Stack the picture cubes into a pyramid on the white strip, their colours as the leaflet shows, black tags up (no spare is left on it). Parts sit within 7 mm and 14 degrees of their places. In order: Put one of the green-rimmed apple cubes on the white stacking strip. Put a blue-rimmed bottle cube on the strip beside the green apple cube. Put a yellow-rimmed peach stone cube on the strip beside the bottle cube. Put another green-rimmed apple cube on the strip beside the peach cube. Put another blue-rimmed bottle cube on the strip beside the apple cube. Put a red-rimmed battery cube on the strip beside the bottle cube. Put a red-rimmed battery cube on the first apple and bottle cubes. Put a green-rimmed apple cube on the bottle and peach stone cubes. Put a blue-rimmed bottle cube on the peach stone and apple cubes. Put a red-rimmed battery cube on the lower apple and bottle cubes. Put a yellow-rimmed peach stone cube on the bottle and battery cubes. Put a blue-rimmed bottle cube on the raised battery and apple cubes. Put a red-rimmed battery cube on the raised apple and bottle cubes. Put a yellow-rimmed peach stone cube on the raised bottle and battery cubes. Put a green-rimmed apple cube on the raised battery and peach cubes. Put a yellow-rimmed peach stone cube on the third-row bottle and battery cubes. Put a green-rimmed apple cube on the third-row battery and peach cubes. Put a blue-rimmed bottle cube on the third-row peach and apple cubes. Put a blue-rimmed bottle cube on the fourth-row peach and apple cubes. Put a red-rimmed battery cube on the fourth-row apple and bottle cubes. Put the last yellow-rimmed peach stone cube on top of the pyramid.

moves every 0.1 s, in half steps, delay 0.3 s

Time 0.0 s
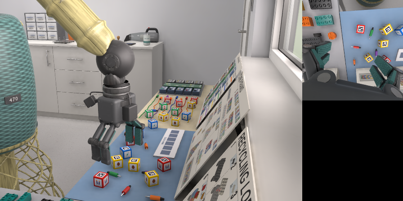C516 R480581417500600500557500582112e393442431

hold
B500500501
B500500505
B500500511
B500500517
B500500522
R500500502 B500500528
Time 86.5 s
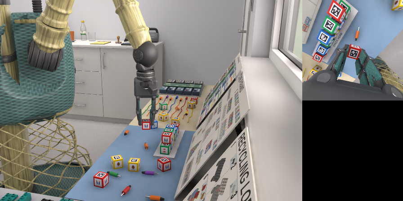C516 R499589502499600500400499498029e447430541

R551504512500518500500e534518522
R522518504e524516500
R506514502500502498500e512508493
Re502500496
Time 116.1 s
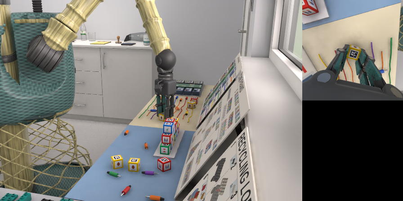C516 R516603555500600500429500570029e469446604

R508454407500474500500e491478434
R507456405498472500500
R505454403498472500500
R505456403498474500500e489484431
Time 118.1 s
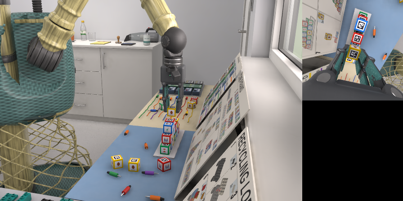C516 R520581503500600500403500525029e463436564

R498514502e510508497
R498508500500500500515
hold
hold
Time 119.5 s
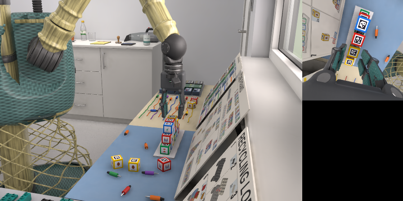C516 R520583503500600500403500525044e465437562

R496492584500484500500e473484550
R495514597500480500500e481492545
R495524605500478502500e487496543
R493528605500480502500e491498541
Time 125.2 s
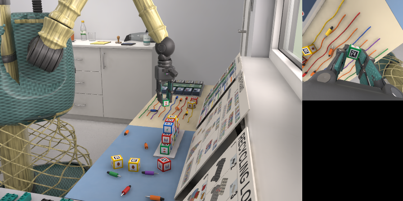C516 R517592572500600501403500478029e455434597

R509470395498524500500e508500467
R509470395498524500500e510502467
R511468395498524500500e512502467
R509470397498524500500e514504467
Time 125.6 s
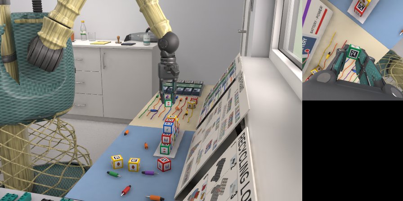C516 R519585546500600501400500498029e456433585

R509472401498522500500e514506467
R508478411498520500500e516510469
R506496441498514500500e516510477
R504512472498508500500e517510485
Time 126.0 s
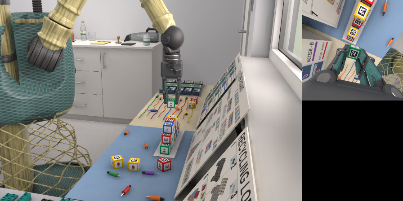C516 R521579526500600501401500515029e458433578

R501512488e512508495
R500504498e504502500
hold
hold
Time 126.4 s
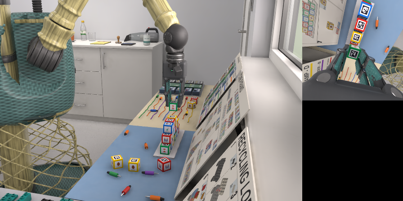C516 R522578512499600500403500526029e462435572

hold
hold
R500520504
R500538504
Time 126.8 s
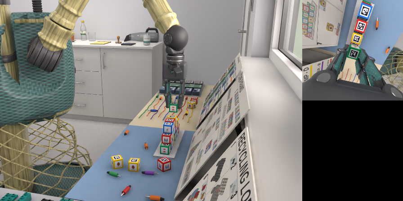C516 R522578512500600500403500526029e462435572

R500542500e521516484
R500532500e517514487
R498522502e511508489
R498512500500500498515e508504493
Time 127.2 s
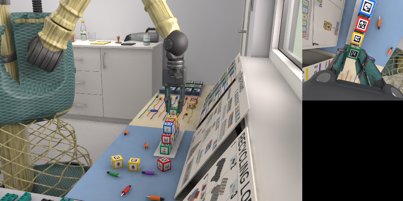C516 R522584512499600500403499526029e464437570

R498506500e502502496
R498502500500500500500
hold
hold
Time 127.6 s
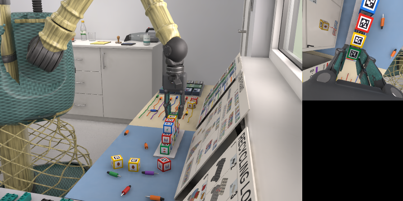C516 R522588512500600500403500526040e467439568

hold
R500484500
R500464500
R494440494500502500500
R485428487500506500500e464474525
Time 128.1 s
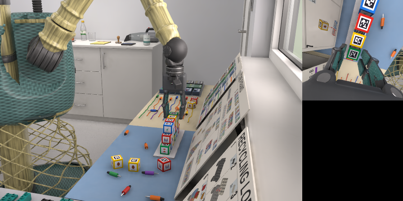C516 R522588512500600500403500526044e467439568

R472440470500514500500e469478518
R459464455500522500500e478486500
R448494440500530500500e491496481
R437516430500534502500e504504466
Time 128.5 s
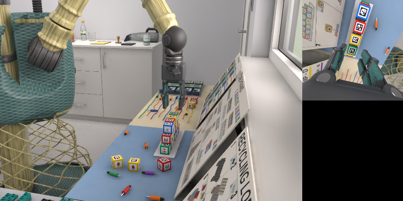C516 R521577510500600500404500528044e461434572

R435528426500534502500e511508455
R433532425500534500500e515510451
R431534425500536500500e514512447
R433534425498536500500e512514445
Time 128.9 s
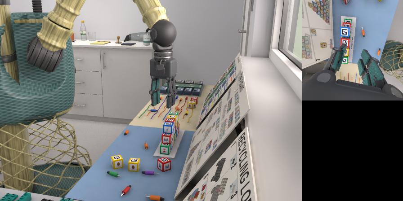C516 R508575496500600500413500550044e459433565

R433534425498534500500e512518443
R433534427498534500500
R433532425498536500500
R433532427500534502500
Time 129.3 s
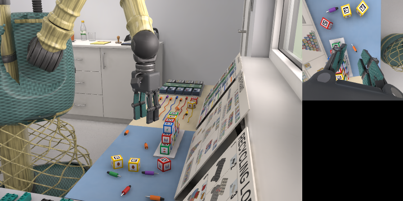C516 R495582481500600500428500570044e460435555

R437534430500532502500e512526437
R446534440498528500500e512526445
R465532460498520500500
R483526483498508500500
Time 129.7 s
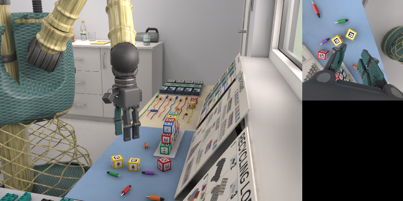C516 R478590462500600501452499587044e462441536

R494514496498502500500
hold
hold
hold
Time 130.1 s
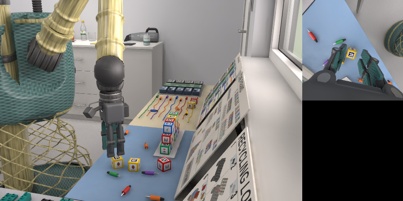C516 R471596455500600500462500593044e463444529

hold
R502518500
R504534500
R502536500
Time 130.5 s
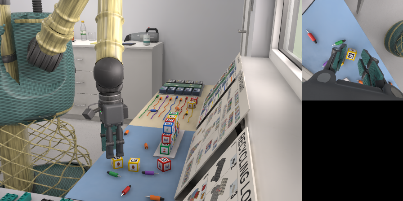C516 R471597455500600500463500593044e463444529

R500528500
hold
R500502502
hold
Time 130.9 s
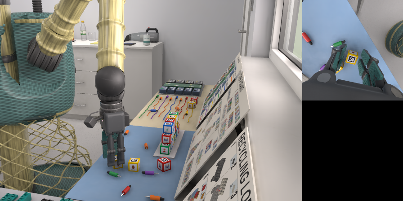C516 R472604454500600500463500593044e464447524

R498500500500500500477
hold
R498498500
hold
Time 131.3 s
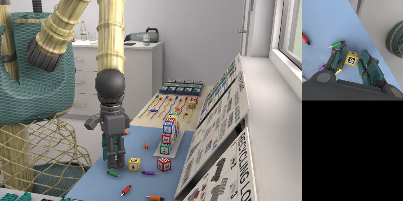C516 R472605455500600500463500593043e464448523

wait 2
R500484504
R503468510500496500500e498484530
R508450530500486500500e492472551
R515440549500476500500e483462565
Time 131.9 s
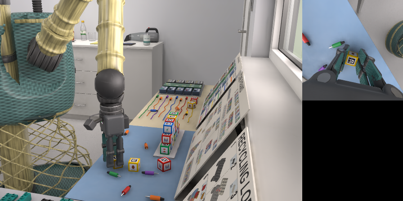C516 R472605454500600500463500593029e464447523

R530440556500470500500
R542450553500466502500
R553460544500466502500
R561464538502466500500e495484540
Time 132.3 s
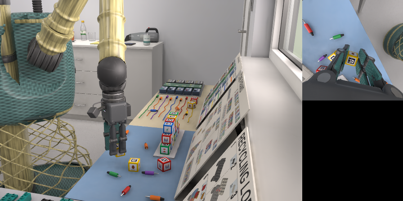C516 R474595460500600500453500588029e461441533

R565464534502464500500e494488532
R564466532500464500500e494490528
R566466531500466498500e494492526
R564466532502466498500e494492523
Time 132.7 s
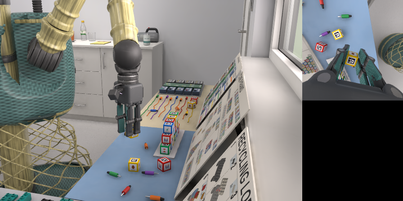C516 R485585471500600500432500573029e459436545

R564466532502466500500
R564468530500466500500
R560472528500468500500
R550478525500472498500
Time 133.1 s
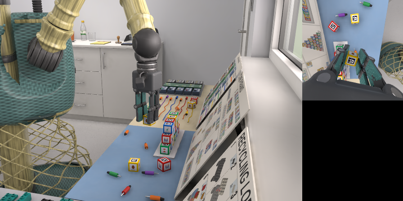C516 R499578477500600500415500552029e459434552

R533494516500480498500
R519510509500490500500e510506495
R510512505e510506497
Re504502500
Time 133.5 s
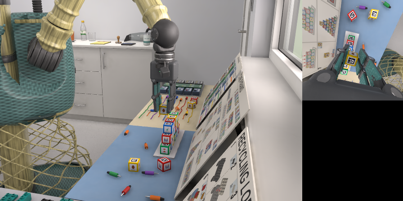C516 R513572484500600499404500528029e458433554

R496498500
hold
hold
hold
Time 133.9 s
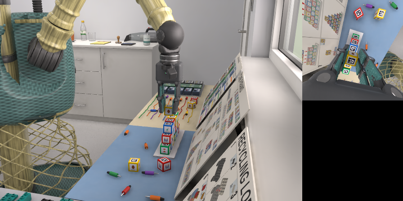C516 R515573485500600500403500526029e459434554

R500514502
R500528504
R502532502e515512489
R500524502e511510491
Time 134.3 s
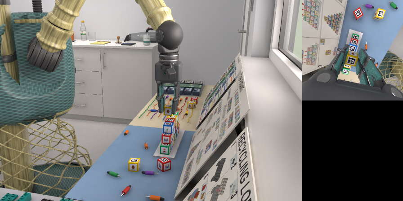C516 R515574485500600500403500526029e459434554

R498514502e508506493
R498508502500500498515e504504496
R500504500
hold
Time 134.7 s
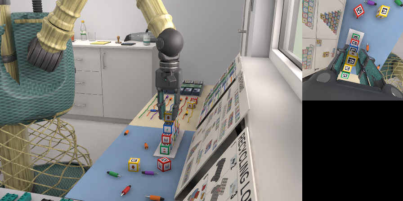C516 R515580485499600500403500526029e462437552

hold
R500498502
hold
hold
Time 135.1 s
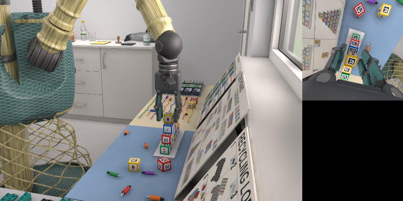C516 R515581485500600500403500526044e462437551

hold
R500482502
R500462506500498500500
R503442518500496500500
R511434535498492502495e476478552
R518448559498486502500e482482563
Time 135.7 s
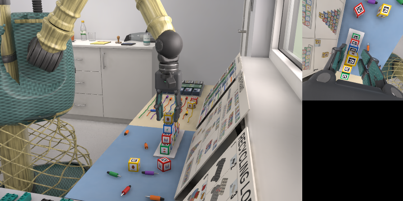C516 R515580485500600500403500526044e462436552

R526470580498482500500e487488565
R528494590496480500500
R531510600496478500500
R533516604498476502500
